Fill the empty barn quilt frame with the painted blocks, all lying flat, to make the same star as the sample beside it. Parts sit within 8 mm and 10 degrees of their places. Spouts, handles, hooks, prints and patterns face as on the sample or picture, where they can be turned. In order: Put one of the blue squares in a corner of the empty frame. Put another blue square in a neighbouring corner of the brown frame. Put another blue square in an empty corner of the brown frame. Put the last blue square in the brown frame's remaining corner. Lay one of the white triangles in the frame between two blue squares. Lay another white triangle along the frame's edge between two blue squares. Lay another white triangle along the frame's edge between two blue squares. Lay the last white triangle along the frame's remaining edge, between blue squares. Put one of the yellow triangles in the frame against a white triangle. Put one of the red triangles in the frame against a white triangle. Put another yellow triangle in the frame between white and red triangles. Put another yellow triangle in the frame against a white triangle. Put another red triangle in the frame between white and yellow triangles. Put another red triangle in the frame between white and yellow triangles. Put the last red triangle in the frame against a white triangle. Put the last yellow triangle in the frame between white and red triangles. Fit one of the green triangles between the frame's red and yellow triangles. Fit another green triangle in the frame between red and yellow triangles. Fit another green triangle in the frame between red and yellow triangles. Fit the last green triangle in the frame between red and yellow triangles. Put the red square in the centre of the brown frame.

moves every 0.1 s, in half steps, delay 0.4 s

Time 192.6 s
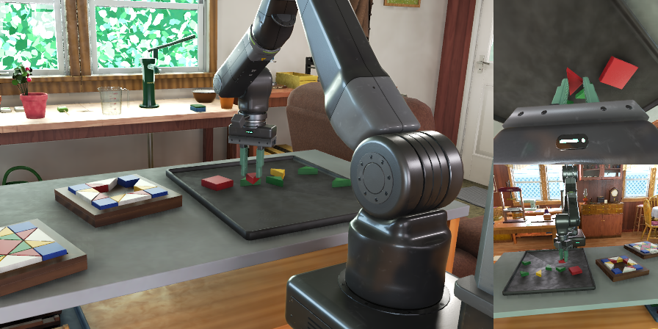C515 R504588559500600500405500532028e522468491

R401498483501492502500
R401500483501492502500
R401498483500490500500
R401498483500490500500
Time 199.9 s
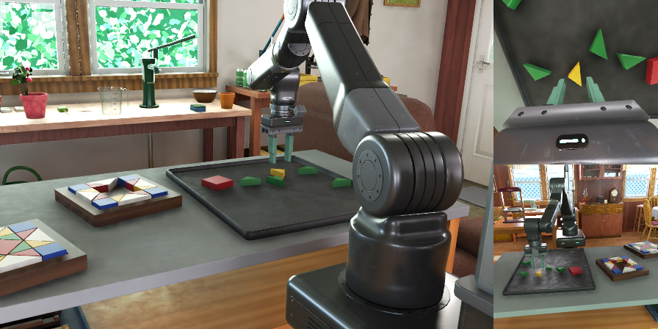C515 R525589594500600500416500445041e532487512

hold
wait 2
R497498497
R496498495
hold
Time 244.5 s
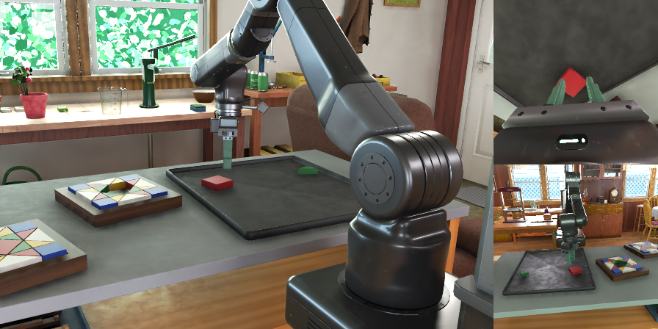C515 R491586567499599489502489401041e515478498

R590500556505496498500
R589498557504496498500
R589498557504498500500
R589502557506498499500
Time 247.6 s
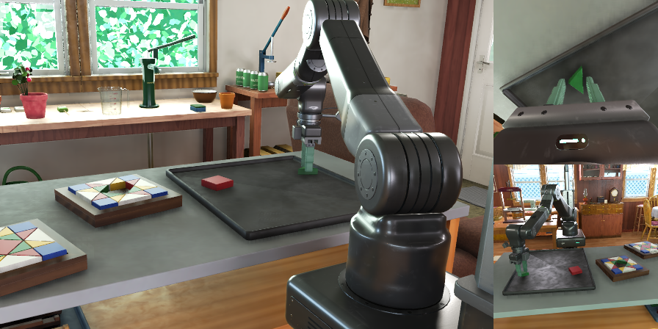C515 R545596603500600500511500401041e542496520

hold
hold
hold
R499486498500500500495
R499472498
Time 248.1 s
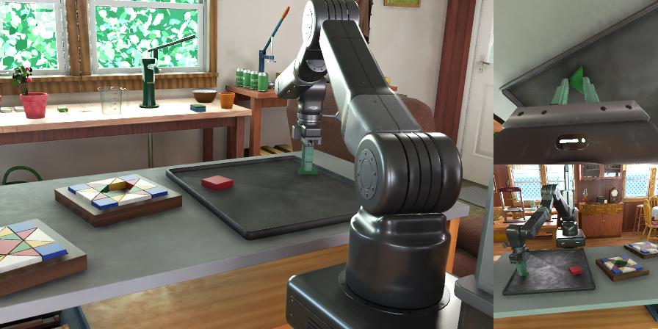C515 R545596603500600500511500401028e542496520

R494456496502502499500
R485448491
R462450479504502498500
R439458466504504500500
R420472457504504500500
R412488454
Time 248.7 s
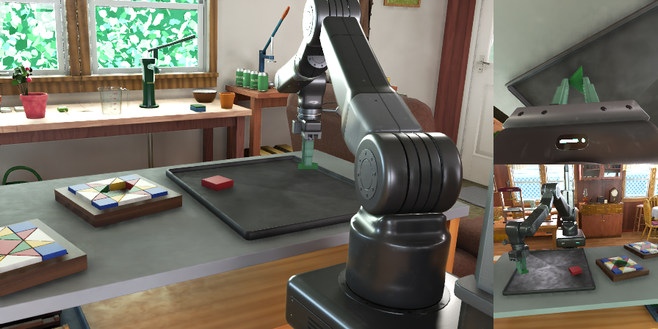C515 R544591603500600500510500400028e542493518

R409496453503502501500
R409498453504504500500
R408496451504504500500
R408498451504502500500
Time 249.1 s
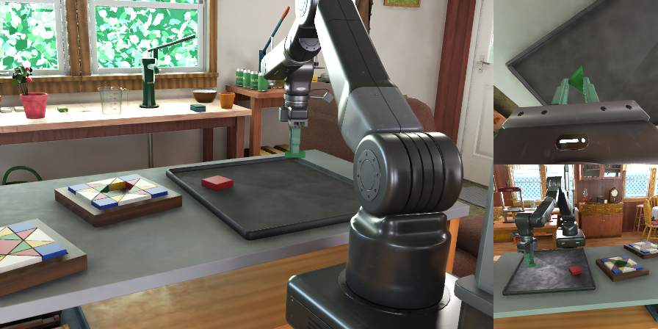C515 R532582597500600503507503400028e536484511

R409498453504504500500
R409500453504504500500
R409498453
R409498453503502501500
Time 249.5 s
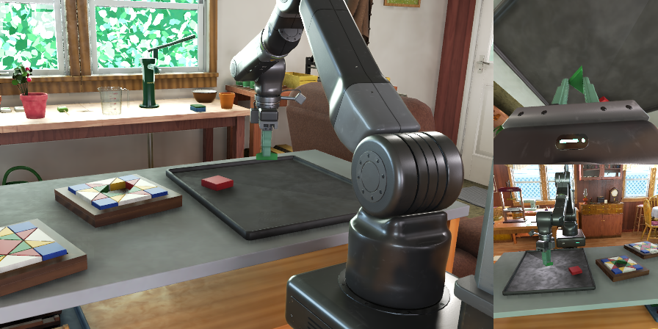C515 R512582586500600506505506400028e527478503

R409498453504504500500
R409498453504504500500
R409498453504504500500
R410500455504504500500
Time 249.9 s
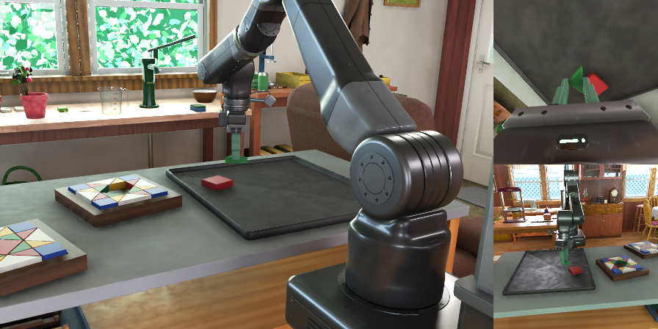C515 R492582576501600509503509400028e517475496

R410500455505502502500
R411498452503502503500
R411496452503504501500
R410498455504504500500
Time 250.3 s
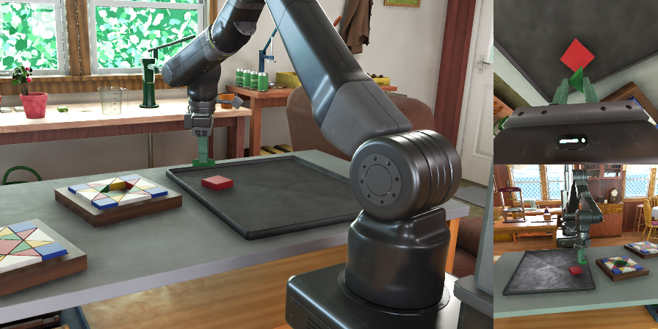C515 R471581566501599512500512401028e507475488

R410500455504502500500
R414502455503502501500
R426504461503504503500
R440510468505504502500
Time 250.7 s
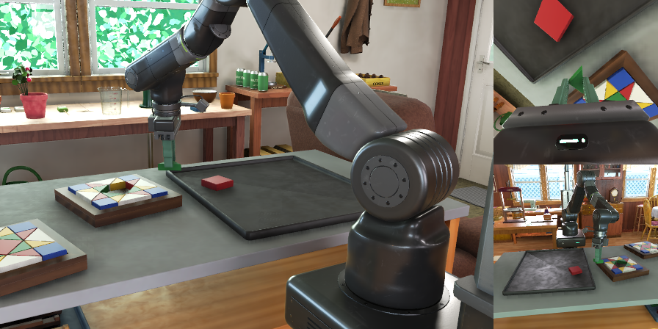C515 R451581556501599515497515401028e497477482

R462512479
R480514489503502501500
R494510496
hold
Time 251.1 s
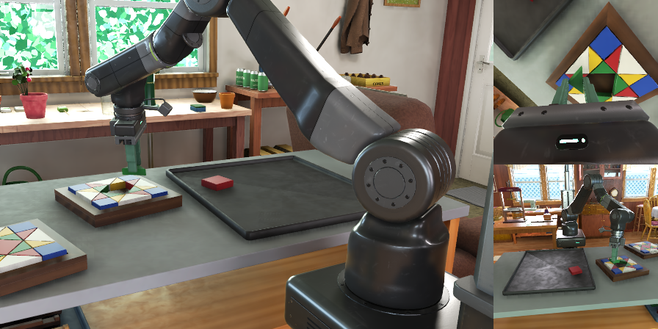C515 R432582546501598518495518402028e488482476

hold
hold
hold
hold
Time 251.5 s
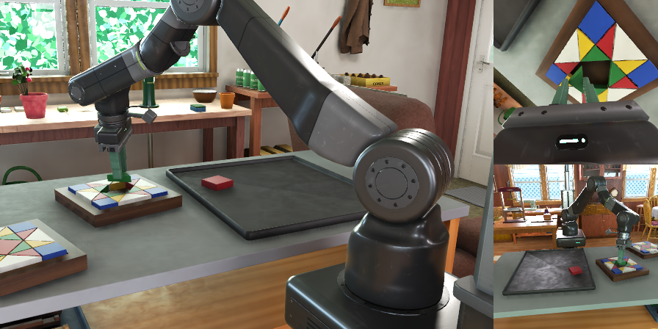C515 R426585543501598521493521402028e484485474

hold
R504498500
R505498502
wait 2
R504498498
hold
R502502499
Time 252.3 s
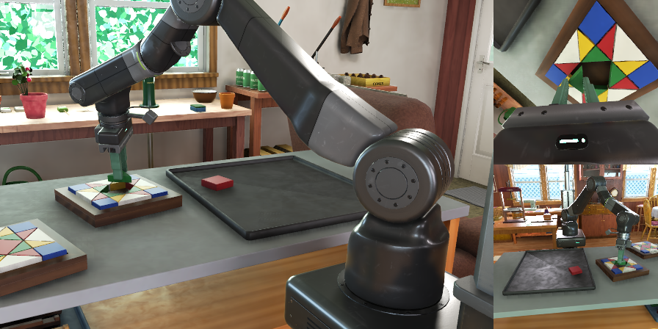C515 R426586543501598521493521402028e484485474

R502508499
R502514499
R502516499
R503518503
R505518507
R505512507
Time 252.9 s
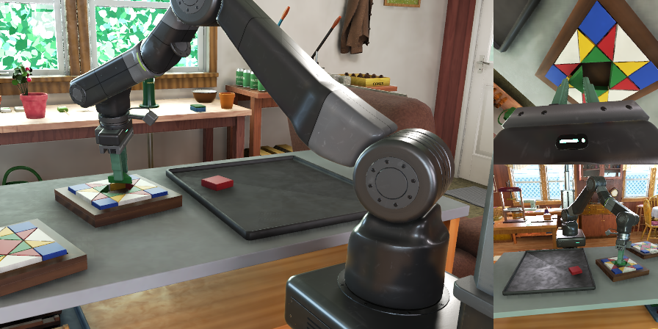C515 R426587543501598521493521402028e484485474

R503504503
R503500501
hold
hold
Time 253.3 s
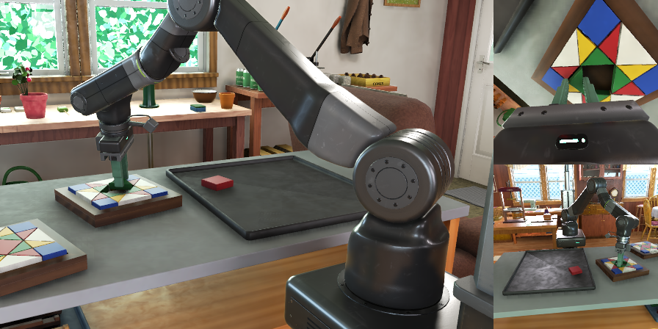C515 R426591544501598521493521402028e483488476

hold
hold
R504498498502500499510
R504498498502500499505
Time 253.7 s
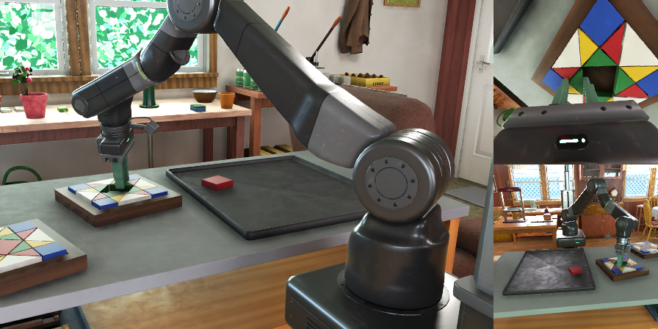C515 R426592545501598521493521402028e482488476

hold
hold
hold
R502498499
R502492499
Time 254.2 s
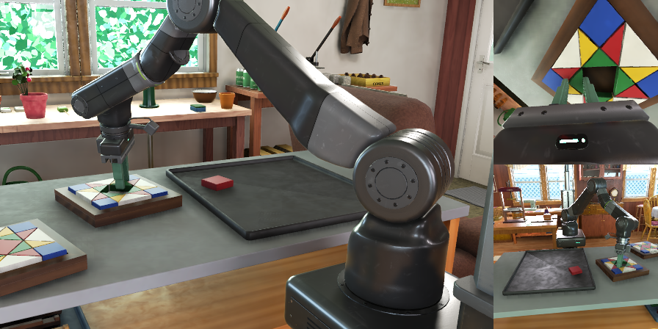C515 R427592545502598521493521403028e482488476

R504482500
R512474503498502501500
R531472510497510503500
R553476520495518504538
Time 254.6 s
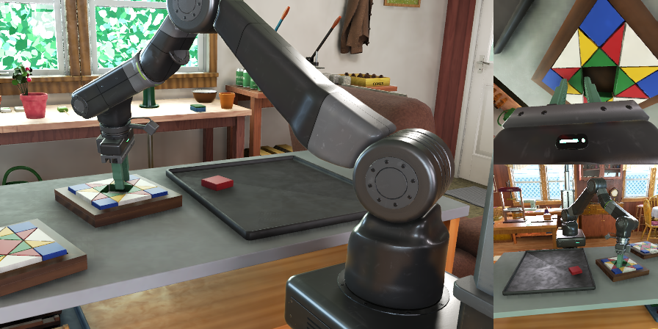C515 R426592545502598521493521403033e482488476

R571484528493524505500
R586492532492528506500
R597496536492528506500
R601498541491528504500
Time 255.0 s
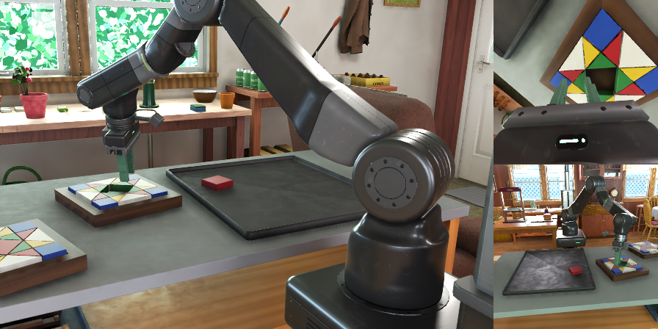C515 R431587547501598520488520403033e485485476

R603498540491530504500
R603498540491530504500
R601500541493528503500
R593506538492528501500
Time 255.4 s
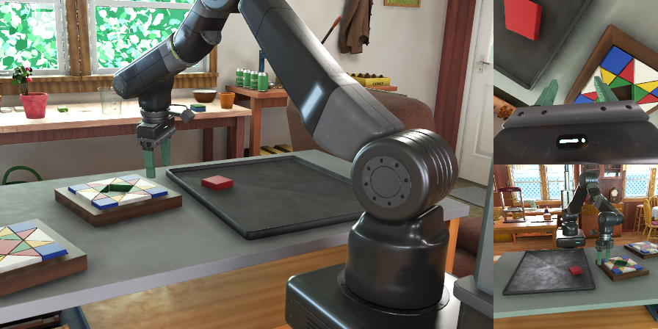C515 R450585554501599513467513406071e494479481

R578510529492530501500
R556514519492528501500
R533518510494524501500
R517516503496516500500
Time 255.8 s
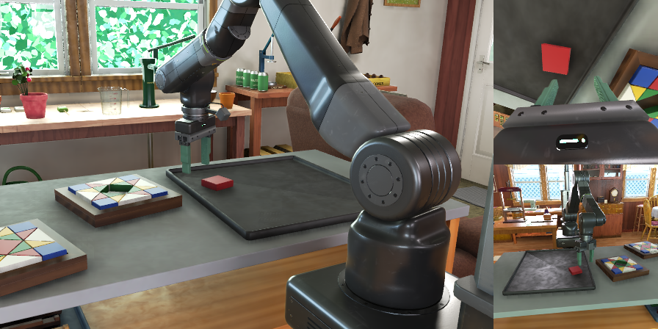C515 R472586564500600507447506415071e505477489

R506508499497508499500
hold
hold
hold
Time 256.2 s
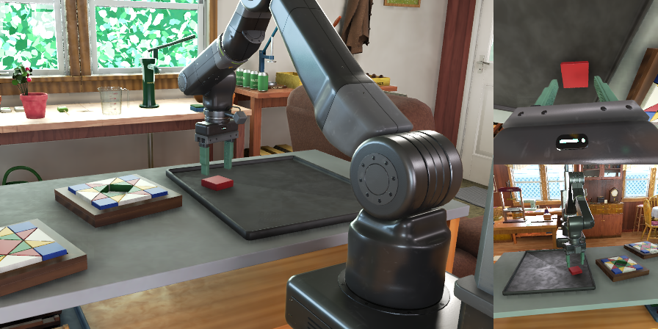C515 R482590568500600501431501427071e511479495

hold
hold
hold
R499500498
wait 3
R501510497
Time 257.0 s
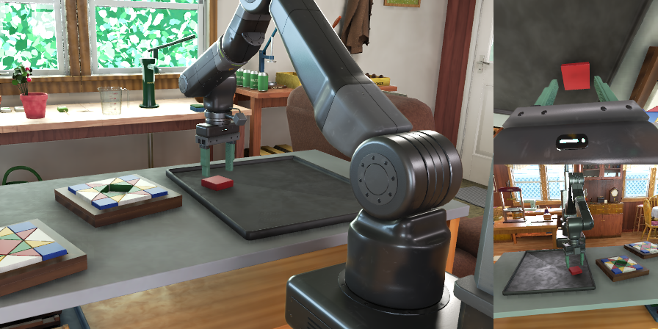C515 R483590568500600500430500429071e511479496

R501520497
R501522497
R500516500
R500508500
R501502497
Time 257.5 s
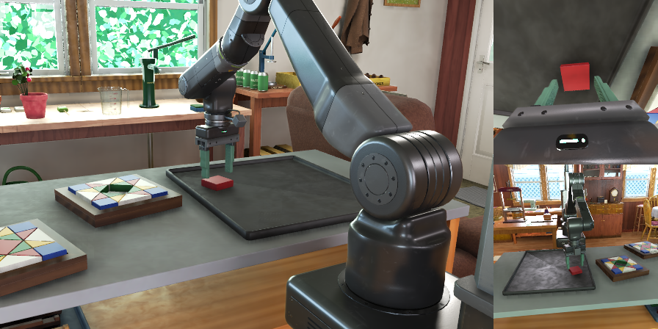C515 R483592568500600500430500429071e511480496

hold
R501498497500502500483
R502498499
hold
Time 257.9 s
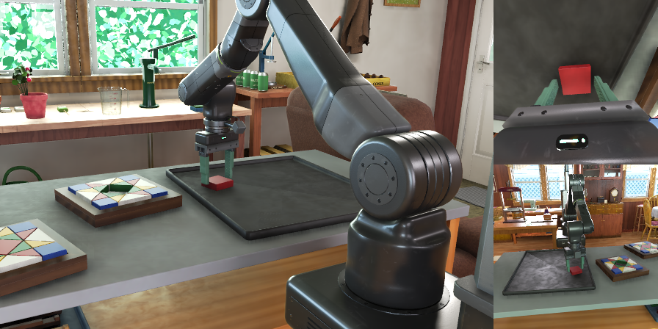C515 R482595568500600500430500429071e510482498

hold
hold
hold
R501498497500500500495
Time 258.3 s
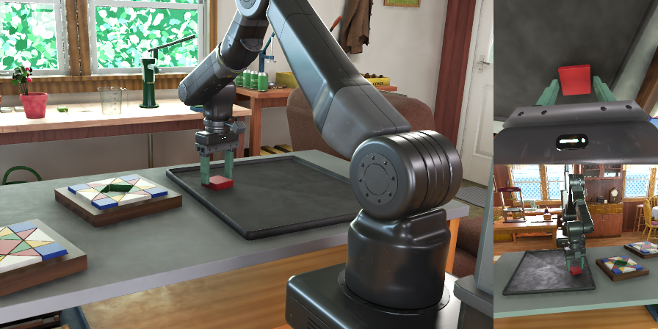C515 R482595568500600500429500429058e510482498

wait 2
R500486500
R499474498500498500500
R496458495501492502500
R487448490501486502500
R463452477500482500500
R440462463500478500500
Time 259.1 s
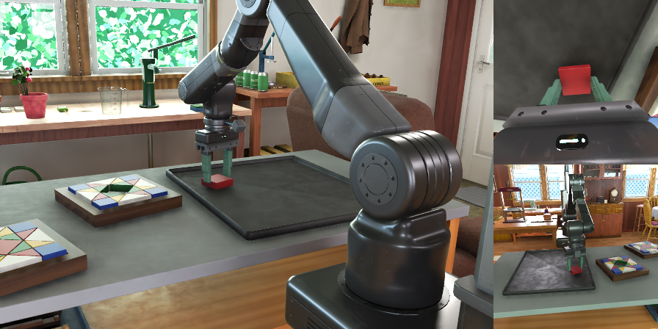C515 R482594568500600500429500429058e510482497

R423476453500476500500
R414488448500474500500
R412496445500474500500
R413498447500474500500
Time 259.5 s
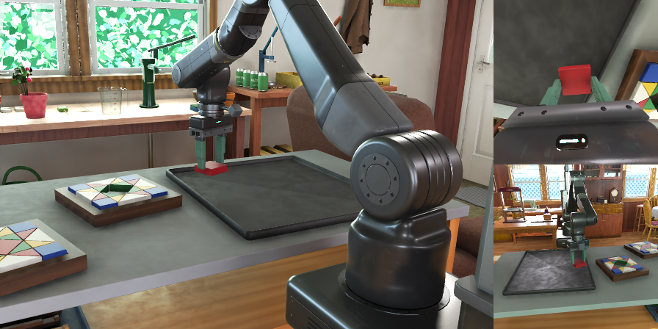C515 R477584564500600500438500422058e510477493

R413498447500476500500
R413500447498476501500
R413500447498474501500
R414502448501474502500
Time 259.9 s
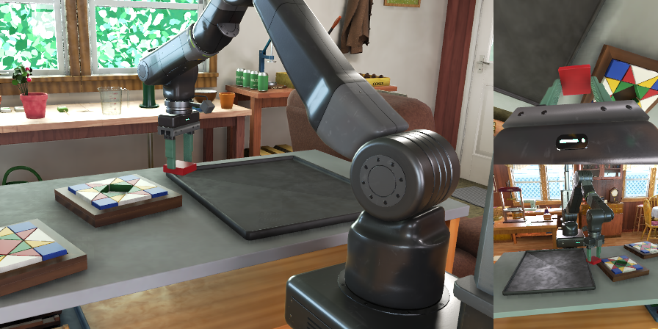C515 R458582553500600500455500411058e502476486

R425506454501476502500
R443510464500476500500
R463512477498478501500
R481514487498482501500
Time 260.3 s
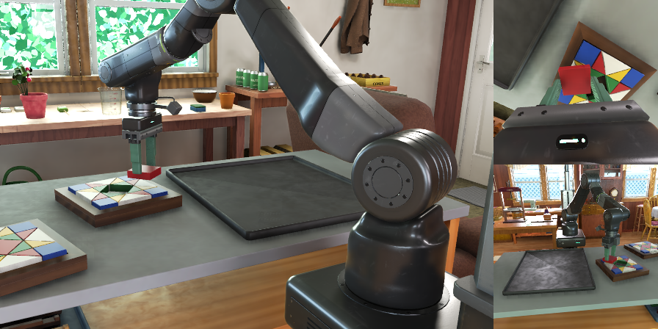C515 R438582541500600500473500404058e492480479

R493508494501490502500
hold
R504500498
R504498498500500500500
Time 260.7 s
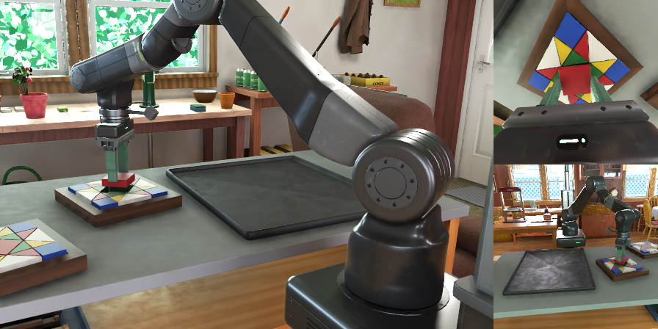C515 R426585534500600500490500401058e485485475

R502498499
hold
hold
hold
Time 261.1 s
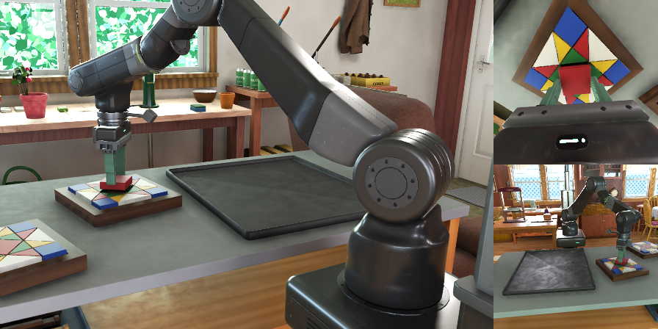C515 R425586534500600500493500400058e484485475

hold
R504498500
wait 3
R504502498
R504508498
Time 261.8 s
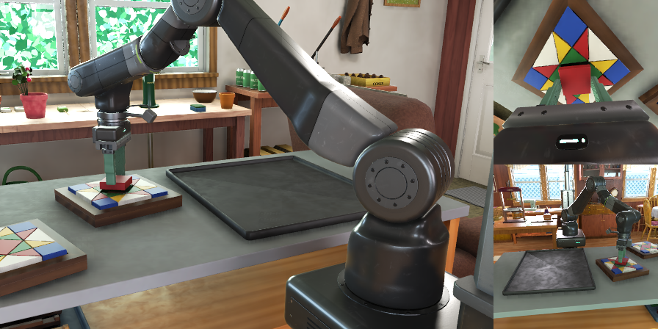C515 R425586534500600500493500400058e484485475

R502514499
R502516499
R504514498
R504510500
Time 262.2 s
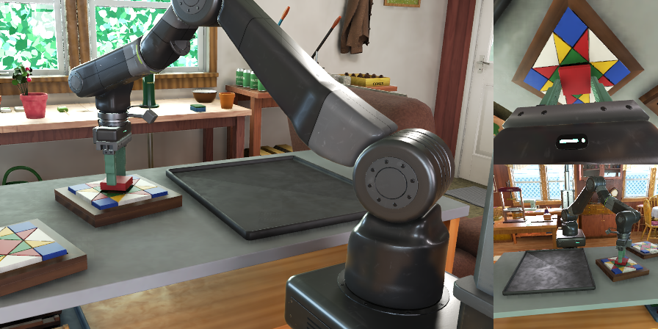C515 R426587534500600500493500400058e484485475

R503504501
R502502499
hold
hold
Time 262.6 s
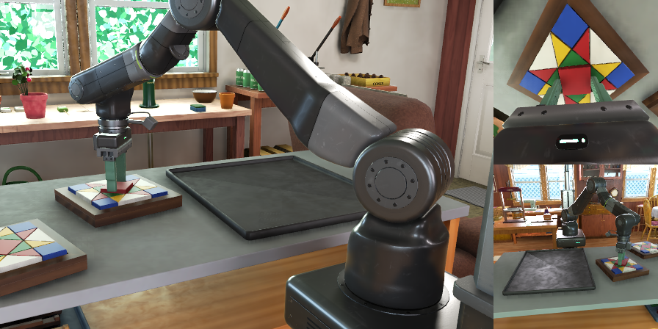C515 R426590534500600500493500400058e483487476

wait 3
R502498499500500500510
R502498499500500500505
hold
hold
R504492500
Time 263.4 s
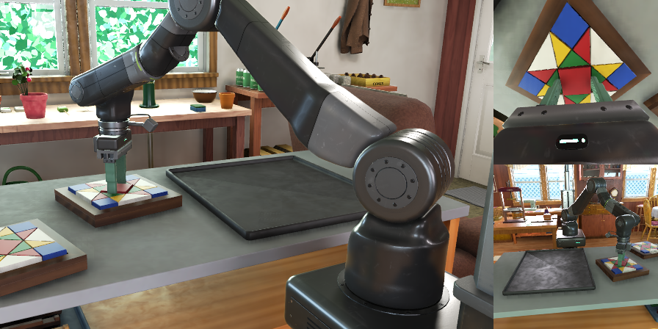C515 R426591534500600500493500400058e483487476

R506482499
R513468499
R521454497
R531442497500500500526
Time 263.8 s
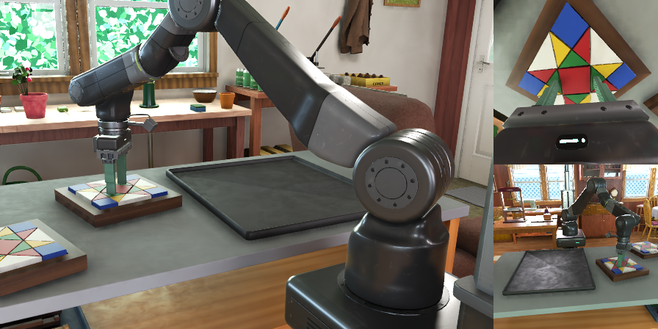C515 R426591534500600500493500400068e483488476

R538428496
R540422496
R542420497
R542422497
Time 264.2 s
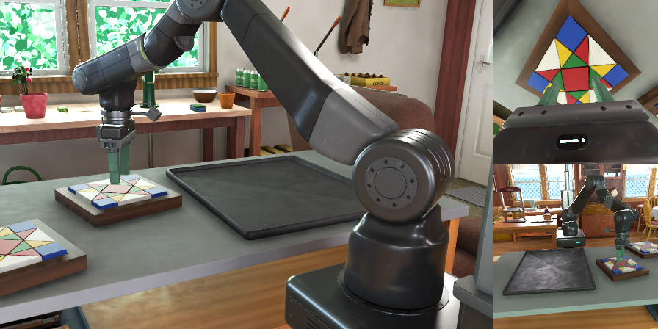C515 R429583534500600500493500400063e486483475

R542422497
R540426496
R538432496
R530446498
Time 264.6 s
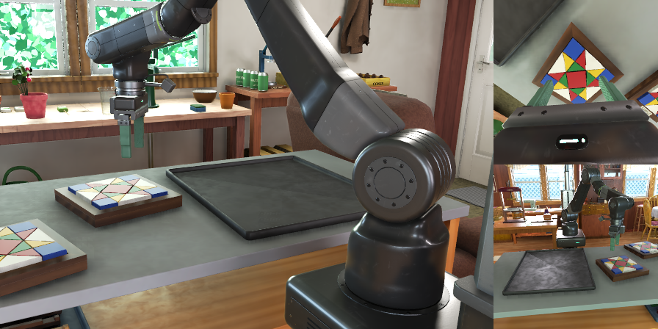C515 R437567533500600500493500400090e494472471

R521462497
R513478499
R506488499
hold
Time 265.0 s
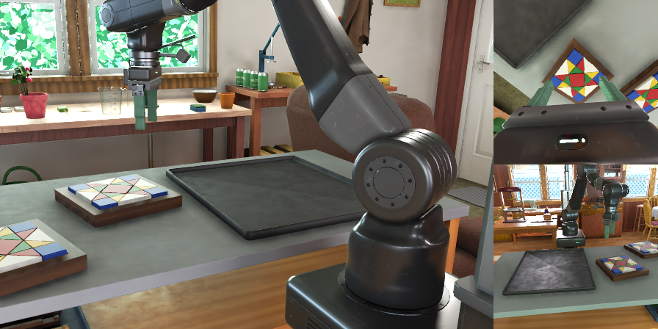C515 R445551533500600500493500400090e503463467

hold
hold
hold
hold
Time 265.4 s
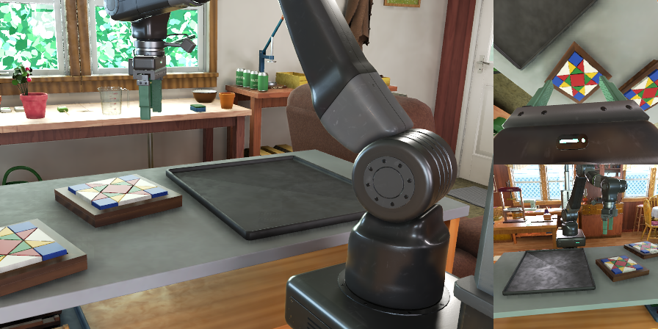C515 R447547533500600500493500400090e506461466

hold
hold
hold
hold
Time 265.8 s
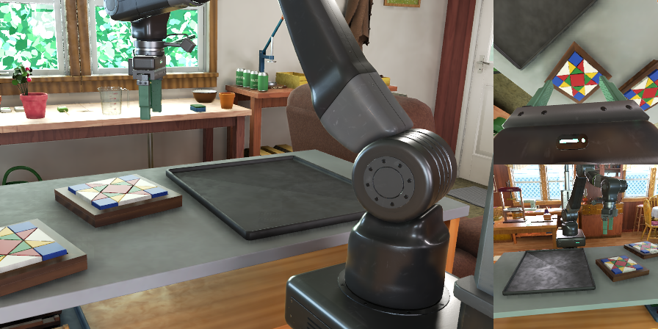C515 R447547532500600500493500400090e506461466

hold
hold
hold
hold
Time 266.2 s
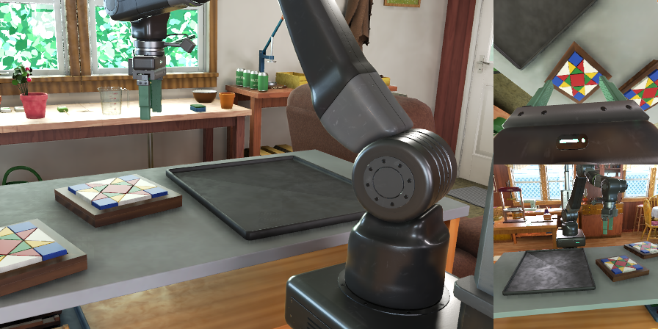C515 R447547532500600500493500400090e506461466

done
